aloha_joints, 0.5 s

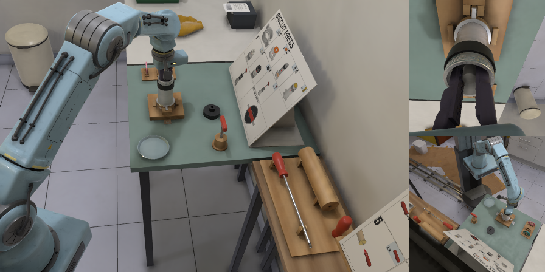R joints 16 50 8 70 -28 72 -67, 682 -132 934, 0 -1 -100, -65 76 -1, 15. Torso joints 505. Base. Camera -205 -443 1690, 67 11 -74, 26 -96 8
[0.280, 0.870, 0.142, 1.214, -0.480, 1.254, -1.175, 0.21, 0.505, 0.000, 0.000, 0.000]

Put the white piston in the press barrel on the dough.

[0.280, 0.870, 0.142, 1.213, -0.481, 1.255, -1.175, 0.27, 0.505, 0.000, 0.000, 0.000]
